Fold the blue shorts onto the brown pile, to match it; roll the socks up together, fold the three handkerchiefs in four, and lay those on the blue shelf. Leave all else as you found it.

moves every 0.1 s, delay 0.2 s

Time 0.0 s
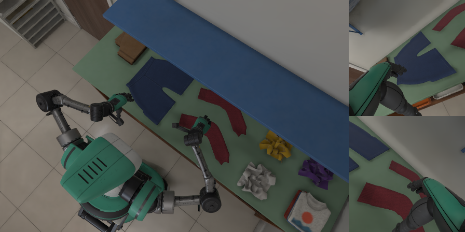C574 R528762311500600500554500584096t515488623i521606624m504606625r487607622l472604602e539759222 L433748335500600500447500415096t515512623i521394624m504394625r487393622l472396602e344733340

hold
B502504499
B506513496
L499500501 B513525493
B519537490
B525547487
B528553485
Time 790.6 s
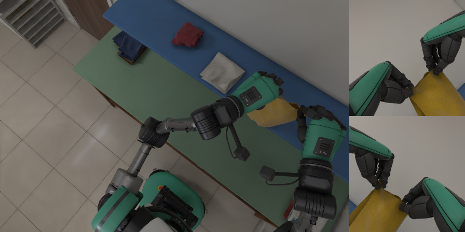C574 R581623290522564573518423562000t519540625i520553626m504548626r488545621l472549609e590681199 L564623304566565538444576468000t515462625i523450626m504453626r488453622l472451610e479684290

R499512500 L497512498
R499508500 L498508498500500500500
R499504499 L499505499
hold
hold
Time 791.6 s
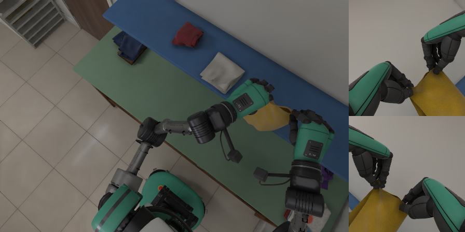C574 R581630290521564574518423562000t519540625i520553626m504548626r488545621l472549609e593688198 L562630304566564538444577468000t515462625i523450626m504453626r488453622l472451610e477692292

R504503506500500500500 B523500503
B520500502
B512500501
R496496494
hold
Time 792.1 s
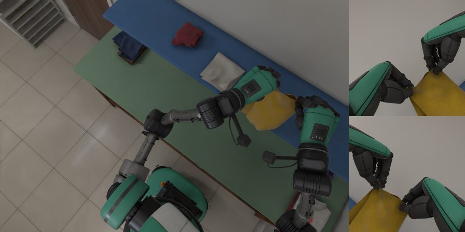C574 R587631300521564574517423562000t519540625i520553626m504548626r488545621l472549609e598688206 L569631314566565538444576467000t515462625i523450626m504453626r488453622l472451610e481692299

hold
hold
hold
hold
hold
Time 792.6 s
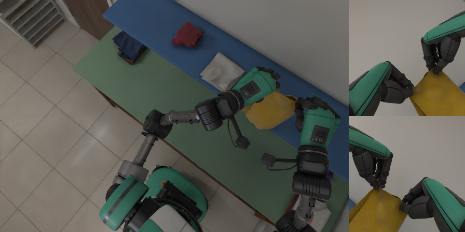C574 R586630299521564574517423562000t519540625i520553626m504548626r488545621l472549609e598688206 L568630313566564539444577467000t515462625i523450626m504453626r488453622l472451610e482692300

hold
hold
hold
hold
hold
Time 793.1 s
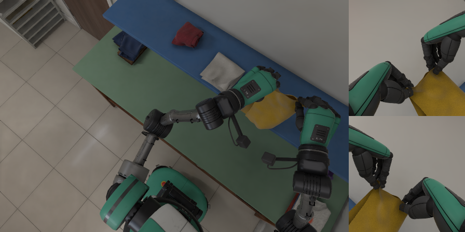C574 R586630299521564574517423562000t519540625i520553626m504548626r488545621l472549609e599688206 L568630312566564539445577467000t515462625i523450626m504453626r488453622l472451610e482692300

hold
hold
hold
hold
hold
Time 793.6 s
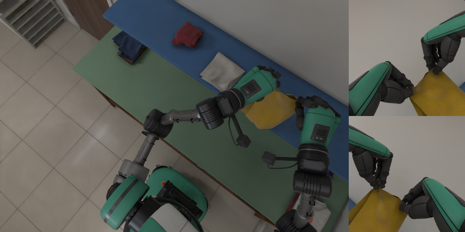C574 R586630299521564574517423562000t519540625i520553626m504548626r488545621l472549609e599688206 L568630313566564539444576467000t515462625i523450626m504453626r488453622l472451610e482692300

hold
R503502503 L503502503
R506504506 L506504506
R509507510 L510507511
R511509514 L512508515
R513510516 L513509517500501500500
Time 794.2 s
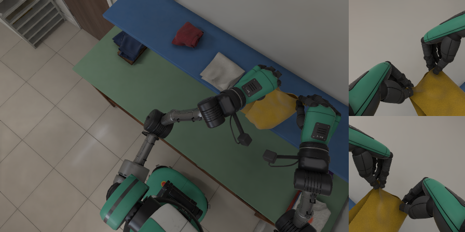C574 R588631300521564574517423562000t519540625i520553626m504548626r488545621l472549609e599689207 L570631314566564539444577467000t515462625i523450626m504453626r488453622l472451610e482692300

R513509516500501500500 L513509516
R513509516 L513509516
R513508516 L512509516
R513508517 L512508517
R512508517 L513508517
